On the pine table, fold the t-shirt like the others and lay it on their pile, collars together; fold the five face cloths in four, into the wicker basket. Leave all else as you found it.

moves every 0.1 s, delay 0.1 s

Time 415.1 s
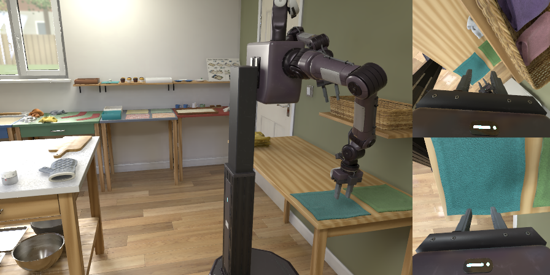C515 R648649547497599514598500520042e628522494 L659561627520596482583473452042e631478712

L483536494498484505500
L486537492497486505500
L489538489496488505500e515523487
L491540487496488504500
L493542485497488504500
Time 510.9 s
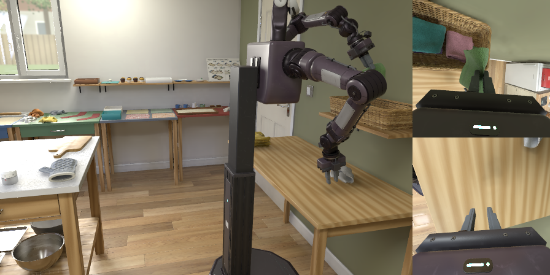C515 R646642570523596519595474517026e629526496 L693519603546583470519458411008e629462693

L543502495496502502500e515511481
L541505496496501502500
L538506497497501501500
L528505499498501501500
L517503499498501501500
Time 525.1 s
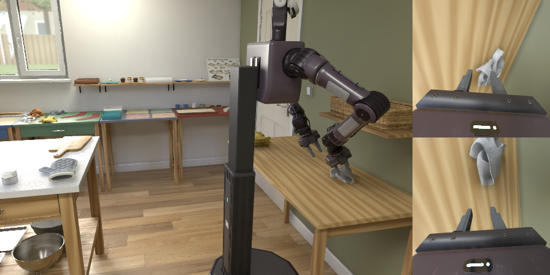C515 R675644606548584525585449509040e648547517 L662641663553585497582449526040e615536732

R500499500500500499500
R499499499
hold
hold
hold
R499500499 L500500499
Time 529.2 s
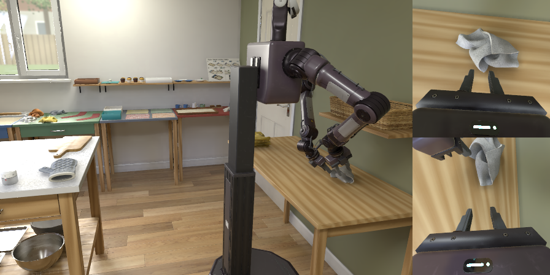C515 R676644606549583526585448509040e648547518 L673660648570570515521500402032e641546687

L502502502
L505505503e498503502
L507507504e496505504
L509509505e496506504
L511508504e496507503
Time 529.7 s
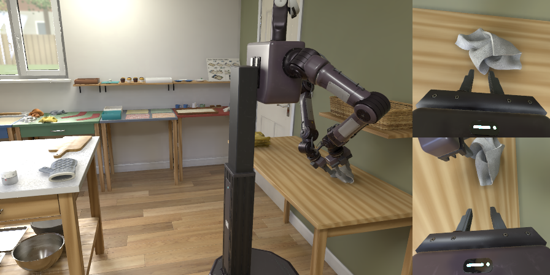C515 R676644606549583526585448509040e648547518 L676662649570570515521500402032e640547688

L512507504e495506504
L510506504e496505503
L508504503e497504502
hold
hold
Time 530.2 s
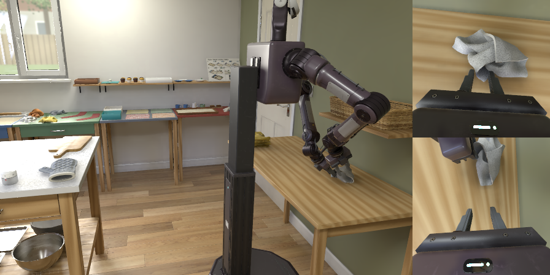C515 R676644606549583526585448509040e648547518 L682666651569570515521500402032e638550689

L499499501
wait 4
L498500501
hold
hold
hold
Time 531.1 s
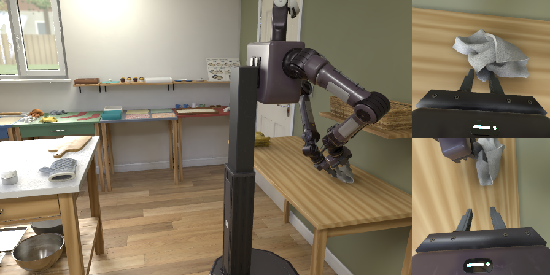C515 R676644606549583526585448509040e648547518 L682666651569570515521500402032e638550690

L499499501500500500490
L499499501500500500490
L499499501500500500490
hold
hold
L499499500500500500492
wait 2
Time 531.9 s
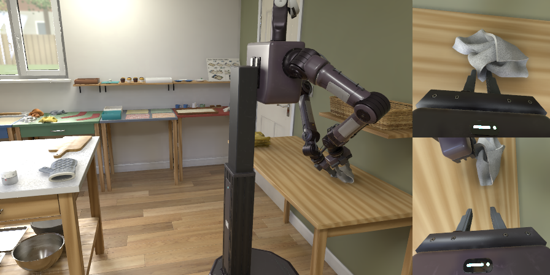C515 R676644606549583526585448509040e648547518 L682666651569571515521500402022e638550690

L499500501
hold
hold
hold
L499499501500500500493
L499499501500500500493
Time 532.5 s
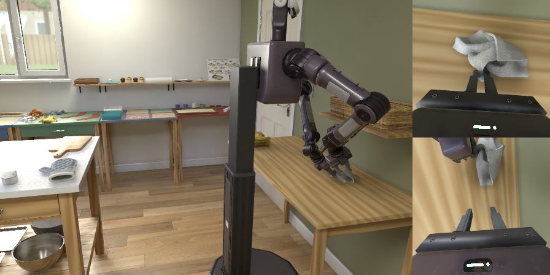C515 R676644606549583526585448509040e648547518 L682666651569571515521500402008e638550690

hold
hold
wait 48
R497499496 L495497499499500500500
R496498490500500501500 L490492498498500501500e498498511
R494498484500500502500 L483486497498500502500e497495518
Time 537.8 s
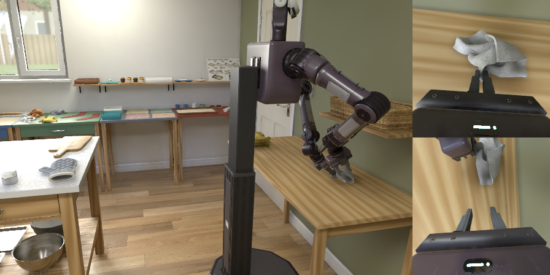C515 R675644605548584526585448509040e648547517 L681665651569571514521499402006e638550690

R492497480499499502500 L479480497497500502500e499491519
R491497478499499503500 L478476495496500502500
R491497478500500503500 L477475495496500502500
R491498479501499504500 L477474494495501504500
R489498480502499505500 L477473494494501505500
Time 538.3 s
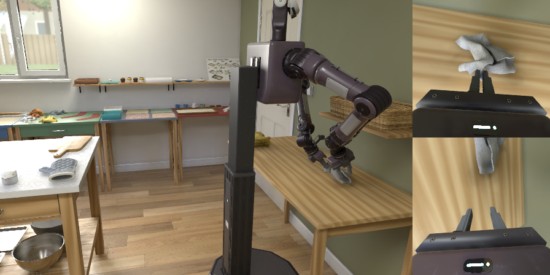C515 R671643593544586526588453510040e643541509 L669653648566575509521494402006e638545700

R489498480503499505500 L478472494493501505500
R489498481503499505500 L478472494493501505500
R489498482503499505500 L478472493493501505500
R490499483503499505500 L479471492494501505500
R490499485503499505500 L482470492494501505500
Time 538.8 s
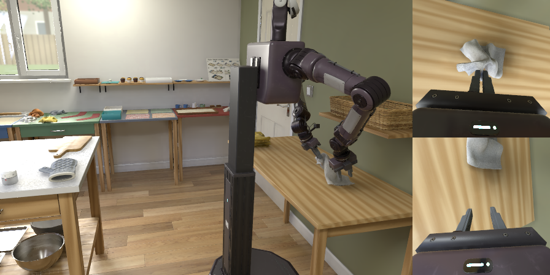C515 R666642582535588531592461509040e636532501 L657637644558581498520484403006e635537713

R491498487503499504500 L484470494493501506500
R493498490503499504500 L488470494494501505500
R493498492503499504500 L490469494495501504500e485501515
R495498493503499503500 L492469495496501504500e490501510
R495498493503499503500 L494468495496501503500
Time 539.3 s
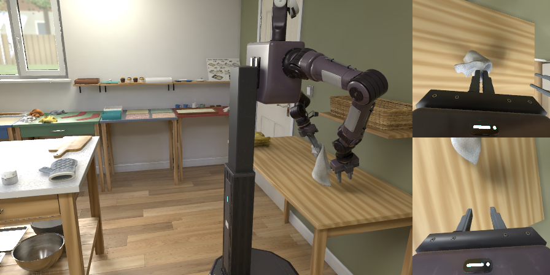C515 R662642576527589537594468509040e631527497 L651621640550586488520475405006e625536724

R496498494503499503500 L494468495497501503500
R496498494504499502500 L494467495498501503500
R496498495504499502500 L495467495498501503500e515487491
R495498495503500502500 L496466495498501502500e519478491
R496497496503500502500 L496466495498501502500e520468491
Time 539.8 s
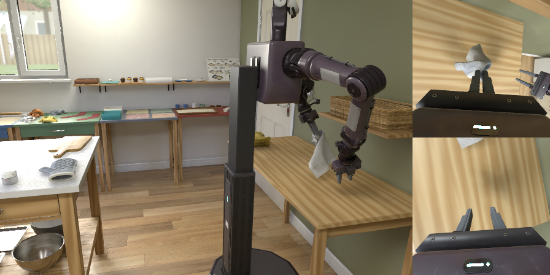C515 R661641572522587544596472508040e628523495 L648602637545588482519471406006e627534724

R496497497504499503500 L496466495497500503500e518457493
R497497498504499502500 L496465495497500503500e514451495
R497498499504499502500 L496465494498501503500e509453495
R497498499503499502500e500499500 L497466494498501503500e501465498
R498498500503499502500 L498469494497501502500e499497503
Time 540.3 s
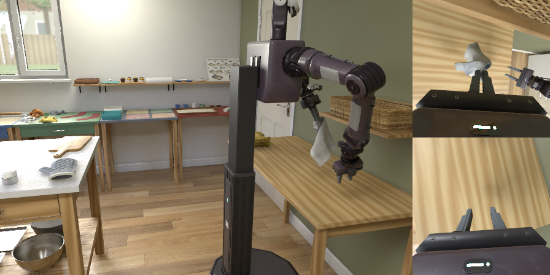C515 R659640570517585550597476508040e626521494 L647583634540589478520468407006e635511720

R497498500502500502500 L498476497498501502500e498517504
R499497501502500501500 L499483498e499513501
Re502500501 L499492499499500501500e501506501
L499498500
hold
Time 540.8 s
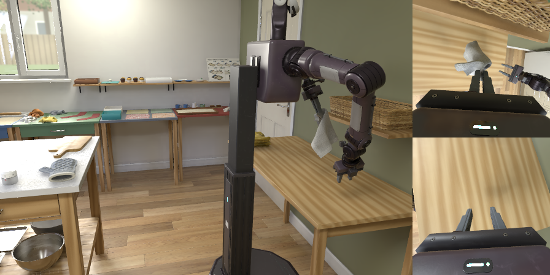C515 R659640570515583553597478507040e626520494 L647574632537590475520466408006e635512720

L499498500500500499500
hold
hold
hold
R499499501
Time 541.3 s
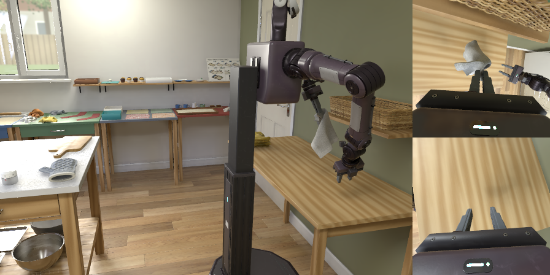C515 R659639570515583553597478507040e626521493 L647574632537589475520466408006e635512720

R499499502 L498500501
hold
hold
hold
hold
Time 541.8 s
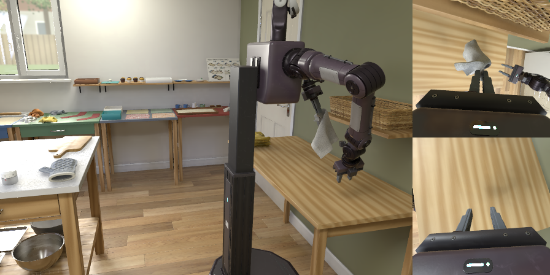C515 R659639571515583553597478507040e626521494 L647574632537589475520466408006e635512720

hold
hold
hold
hold
hold
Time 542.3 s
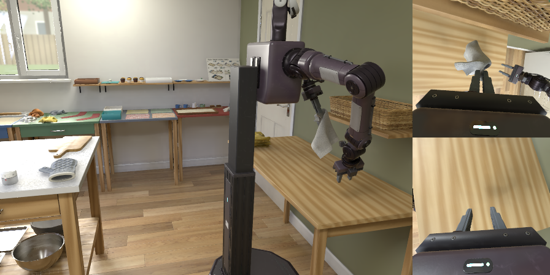C515 R659639571515583553597478507040e626521494 L647574632537589475520466408006e635512720

hold
hold
hold
hold
hold
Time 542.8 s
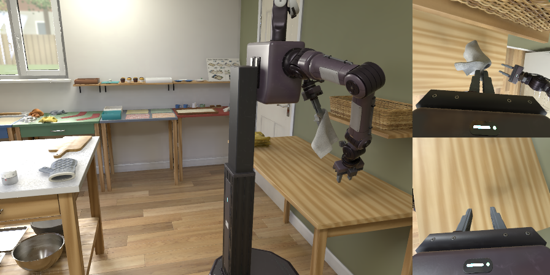C515 R659639571515583553597478507040e626521494 L647574632537589475520466408006e635512720

hold
hold
hold
hold
hold
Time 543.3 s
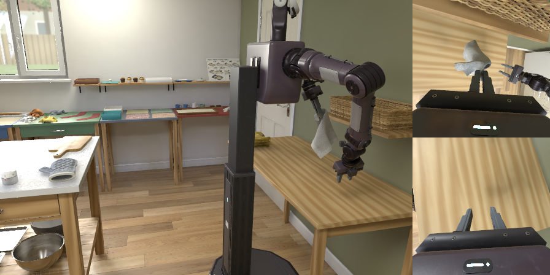C515 R659639571515583553597478507040e626521494 L647574632537589475520466408006e635512720

hold
hold
hold
hold
hold
